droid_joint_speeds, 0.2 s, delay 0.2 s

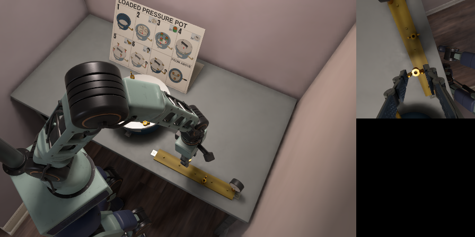R joints 45 28 25 126 -23 30 -110, 380 -153 115, 0 0 -100, -95 -30 0, 39. Torso joints 402. Camera 124 -408 1072, 30 37 -88, 78 -62 0

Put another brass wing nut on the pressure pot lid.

[-0.48, -0.11, 0.14, -0.13, 0.11, 0.23, 0.50, 0.79, 0.000]
